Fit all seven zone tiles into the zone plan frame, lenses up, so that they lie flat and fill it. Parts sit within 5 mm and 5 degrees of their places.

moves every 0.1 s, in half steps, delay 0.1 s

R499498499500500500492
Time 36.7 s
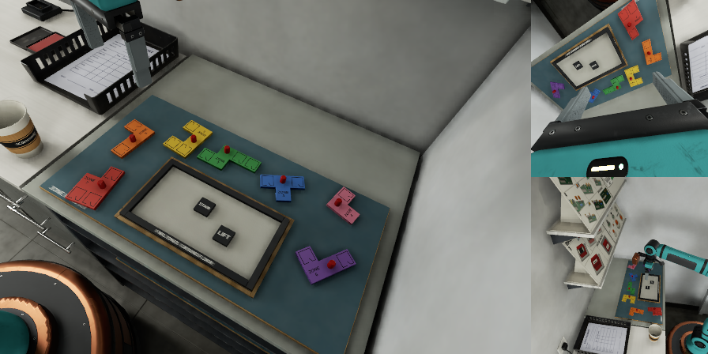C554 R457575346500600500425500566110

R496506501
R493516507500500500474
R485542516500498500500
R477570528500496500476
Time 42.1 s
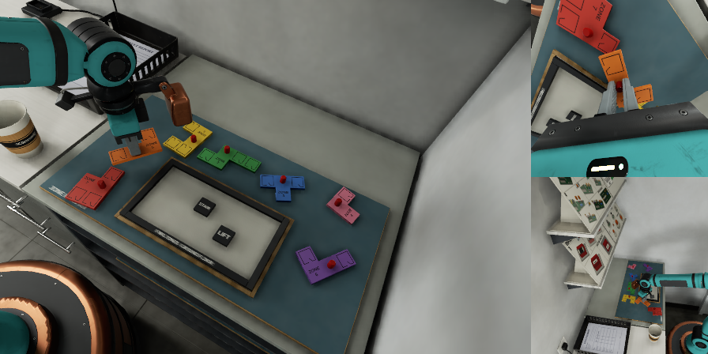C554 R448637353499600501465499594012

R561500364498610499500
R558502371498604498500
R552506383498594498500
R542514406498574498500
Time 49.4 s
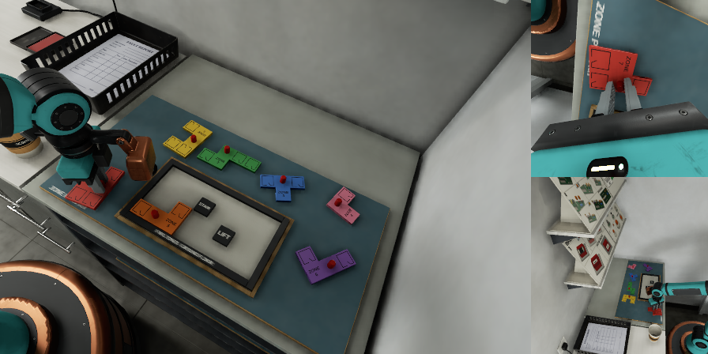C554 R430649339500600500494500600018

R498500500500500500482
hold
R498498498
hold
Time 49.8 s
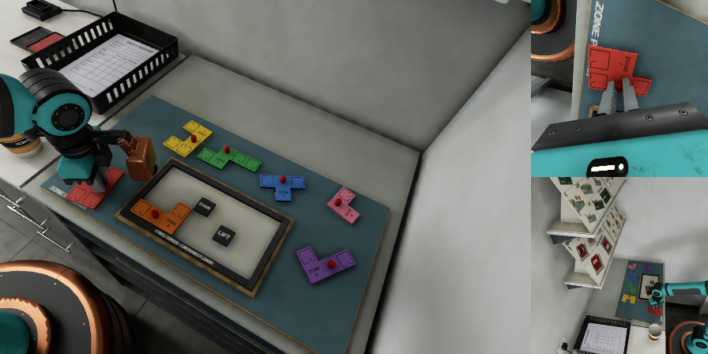C554 R430649339500600500494500600013

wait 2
R500484498
R500468498
R508446496
R519434491
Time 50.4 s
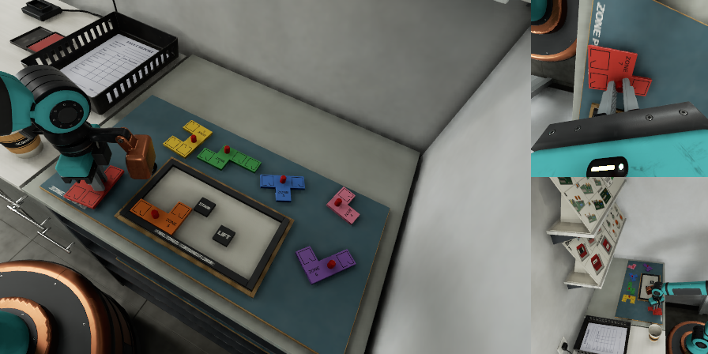C554 R430647339500600500494500600013

R545436481500502500500
R572448470500504500500
R605468458500506500500
R629484447500506500500
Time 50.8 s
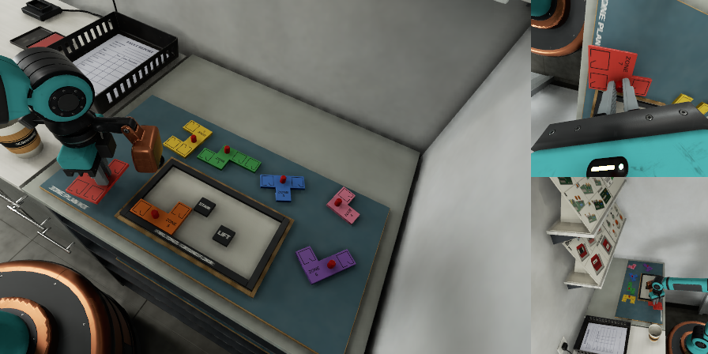C554 R437638336500600500495500600013

R645494440500506498500
R652498436498508498500
R656498434498508498500
R657498435498508498500
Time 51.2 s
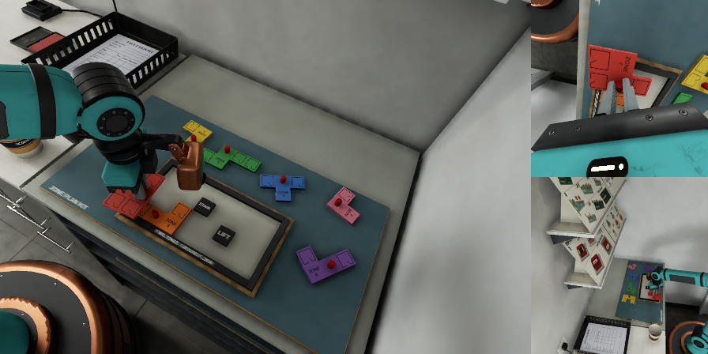C554 R459637327499600501499499600013

R658500435498508498500
R658500435500508498500
R657500434500508498500
R656500434
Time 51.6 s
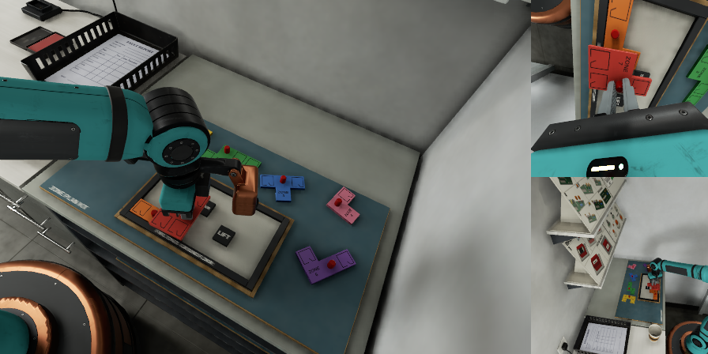C554 R484637318499600501503499600013

R646502439498506498500
R632506446498506498500
R604516457
R578524467
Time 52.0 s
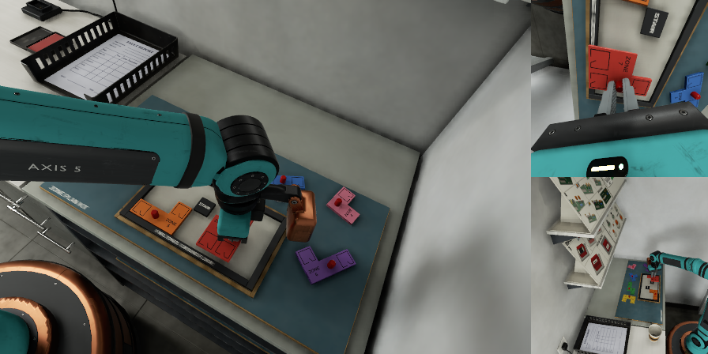C554 R506637308500600501507500600013

R547530481500502500500
R523532490
R508528497
R500522500
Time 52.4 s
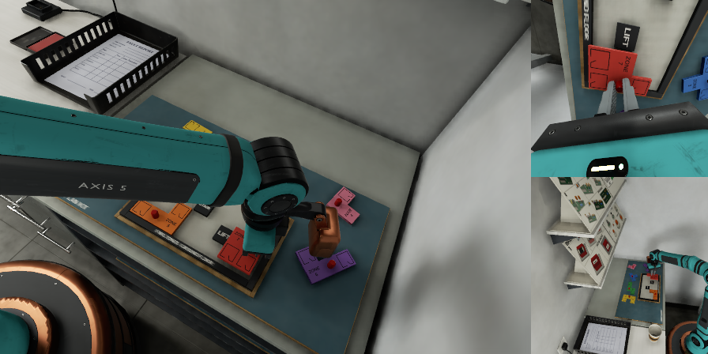C554 R514642305500600500508500600013

R498512500
hold
hold
hold
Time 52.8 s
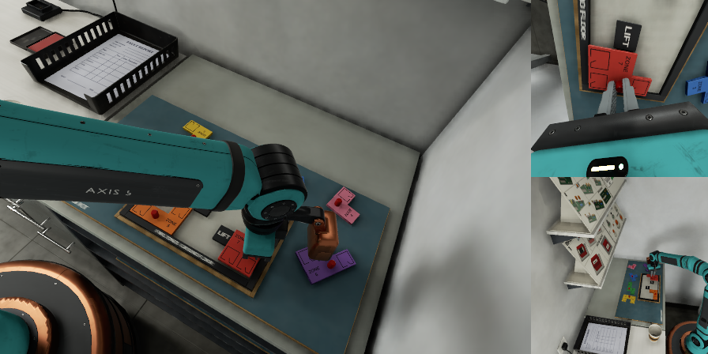C554 R515645305500600500508500600013

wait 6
R496496500
hold
hold
R498496500
hold
R498498500
R498502498
R498506498
R498510498
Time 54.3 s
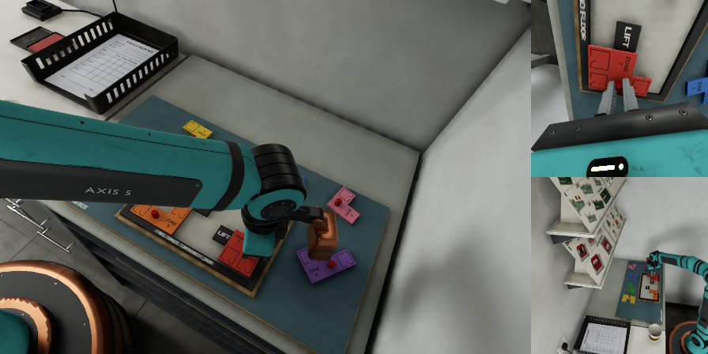C554 R514645305500600500508500600013

R498510498
R498512498
R496508498
R496506498
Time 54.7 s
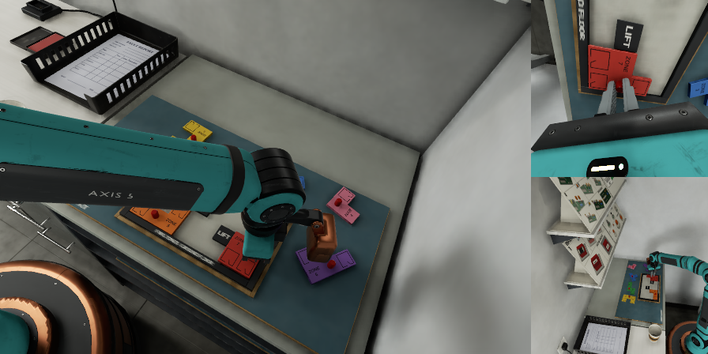C554 R515647305500600500508500600013

hold
hold
hold
R498498500500500498514
R498498500500500498511
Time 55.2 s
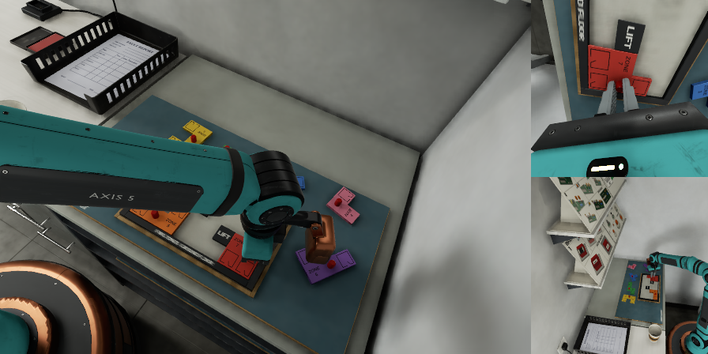C554 R514648305500600500508500600013

hold
hold
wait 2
R498480500
R500464500
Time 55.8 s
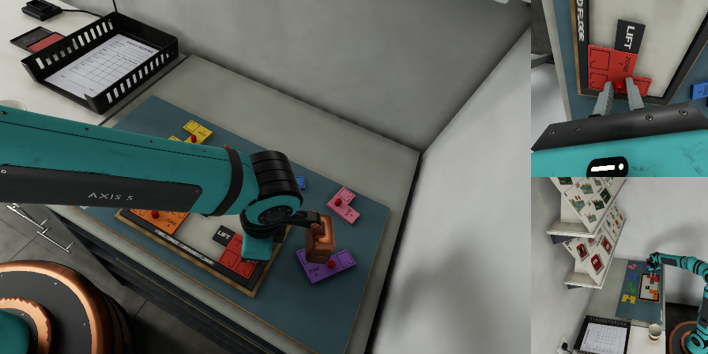C554 R514648305500600500508500600024

R504446498500496500500
R512440497500490500500
R532452494500472500500
R556468493500454500503
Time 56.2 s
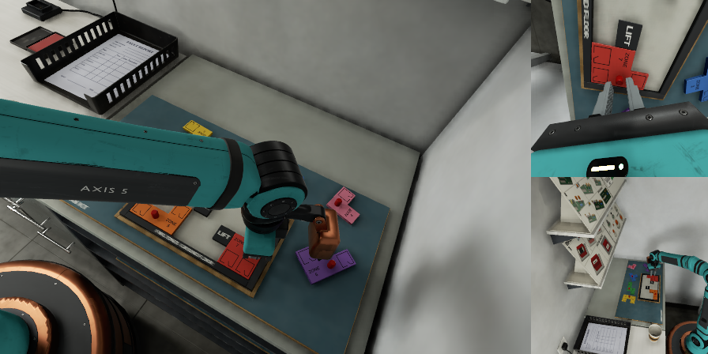C554 R515642305500600500506500600024

R584486489500432500500
R604494488500416500500
R619498485500404500500
R626498484500398500503
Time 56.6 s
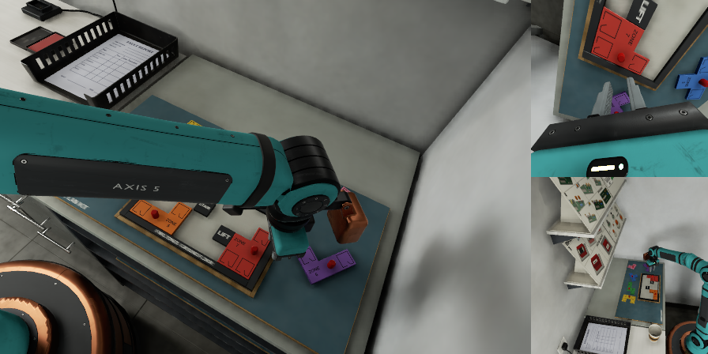C554 R524638303500600500482500598027

R621502483500402500500
R609506486500410500500
R587514488501428498500
R564518490500446497500
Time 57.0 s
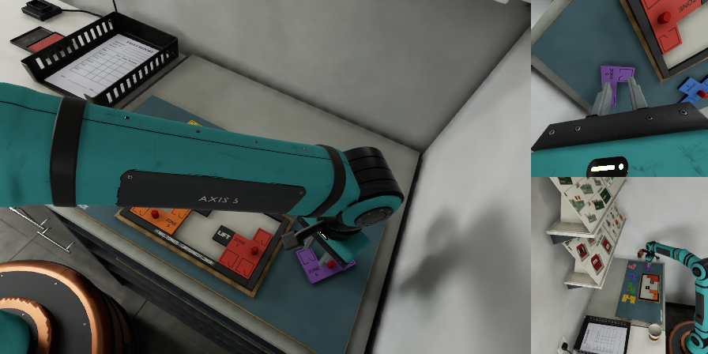C554 R545639301499600500430499571030

R536520493500468497500
R518516497
hold
hold
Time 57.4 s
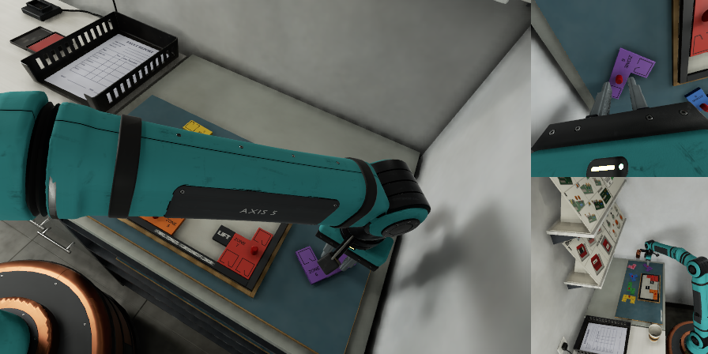C554 R554642300500600500415500553030

R498498501500500500500
R497498499
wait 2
R497508499
R497520502
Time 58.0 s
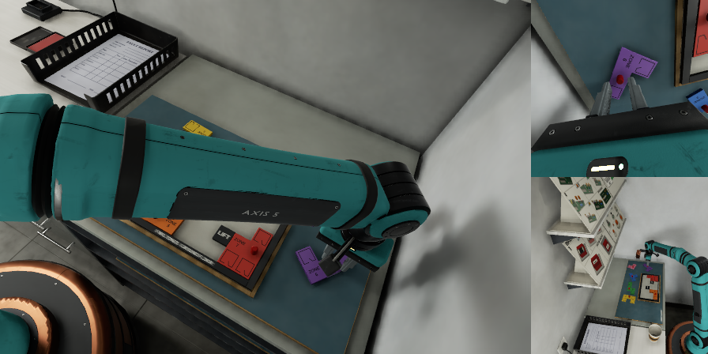C554 R554643300500600500415500552030

R497532502
R497534502500500500488
R497528499
R497518499
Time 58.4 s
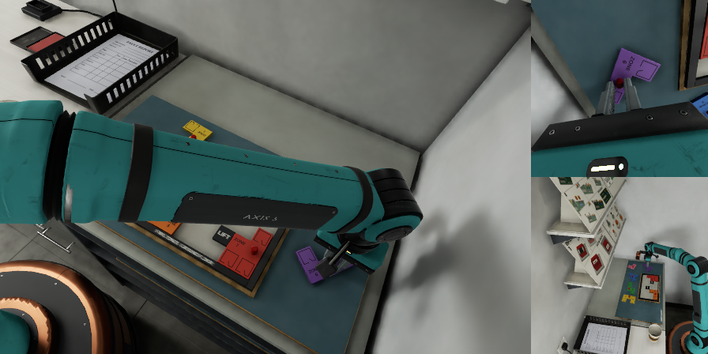C554 R554647300500600500415500552018

hold
hold
hold
R498498501500500500482
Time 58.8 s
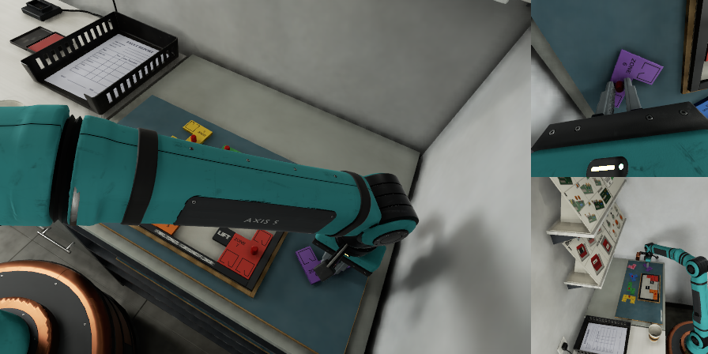C554 R554649300500600500415500552018

hold
hold
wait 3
R497484499
R497468499
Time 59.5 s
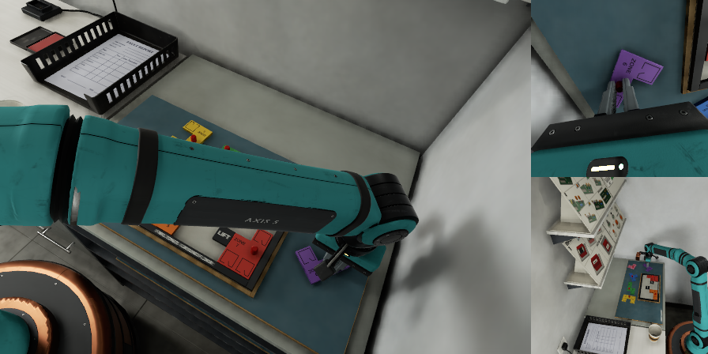C554 R554649300500600500415500552012

R488444500500504500500
R473428502500508500500
R446432508500520500500
R415446511500532500500
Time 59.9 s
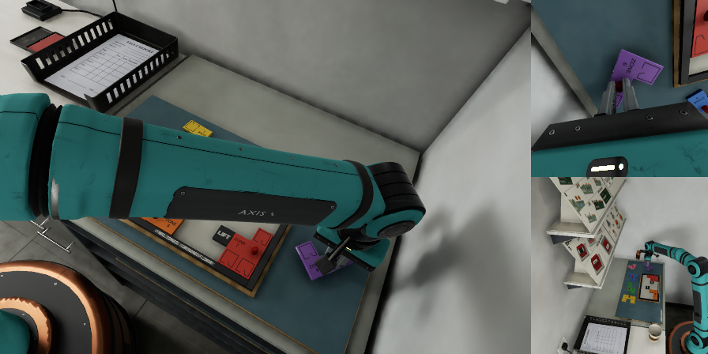C554 R552642300500600500416500554012

R379466516500546500500
R351482520500556500500
R332490523500562500500
R323496525500566500500
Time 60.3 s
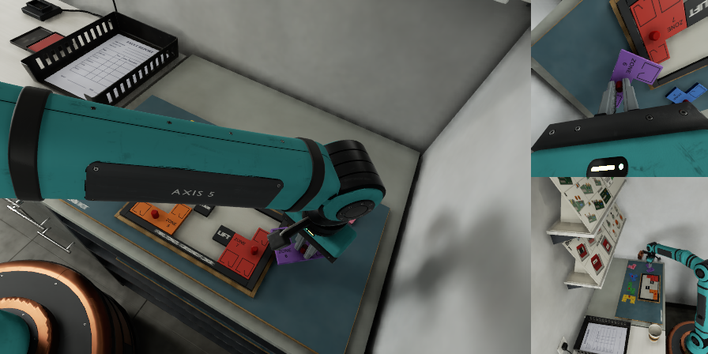C554 R534637303500600500432500573012

R322496524500568500500
R323498524500568500500
R334500524500564500500
R349504523499556502500
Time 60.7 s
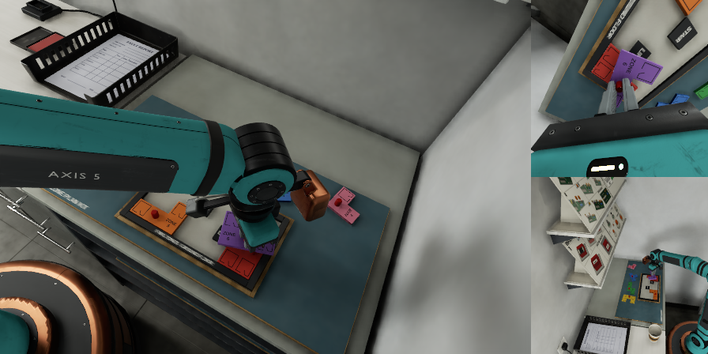C554 R507637306501600500462500593012

R379514517501546503500
R410524511501534502500
R445532507
R471532504500510500500
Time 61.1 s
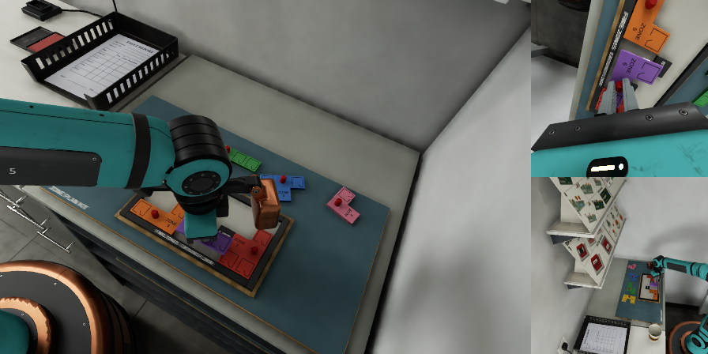C554 R490639309500600500485500599012

R488528502
R496522500
hold
hold
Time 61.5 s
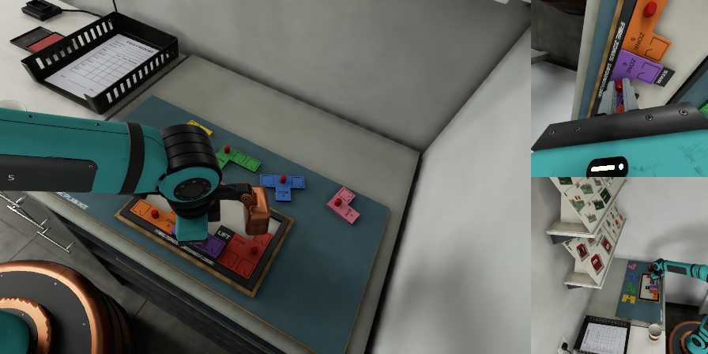C554 R486644310500600500489500599012

hold
R498498500
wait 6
R498498498
R498500498
R498504498
R498508500
R498510500
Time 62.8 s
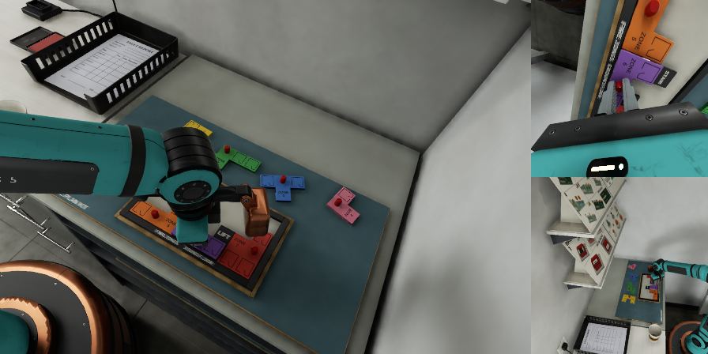C554 R486645309500600500489500599012

R498512500
R498512498
R498510498
hold
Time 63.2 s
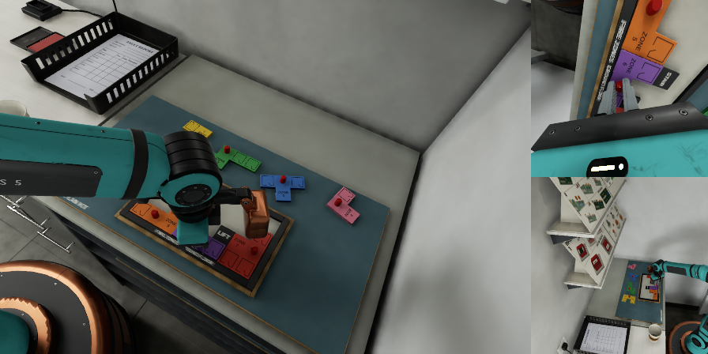C554 R486647309500600500489500599012

hold
hold
hold
R498498500500500500514
R498498500500500500512
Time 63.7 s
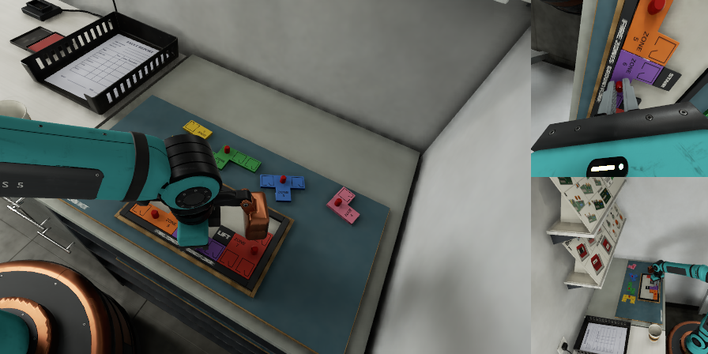C554 R486648309500600500489500599012

hold
hold
R498498500
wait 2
R498482500
R498464500500498500500
R504444504500494500500
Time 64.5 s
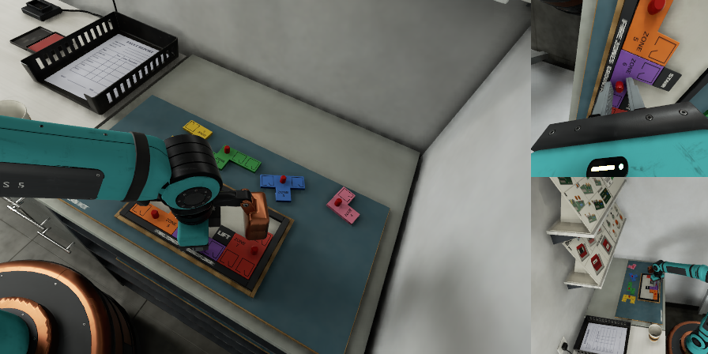C554 R486648309500600500489500599024

R511438511500486500500
R529450528500466500500
R548470547500444500500
R573486570500418500500
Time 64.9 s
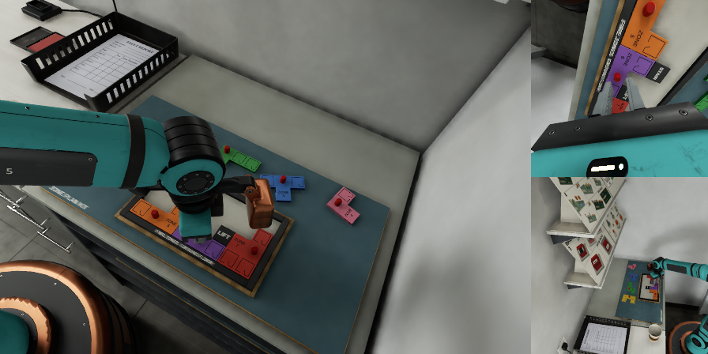C554 R488639311500600500483500598024

R593494588500398500503
R608498599500382500500
R614498604500374500500
R615498609501372498500
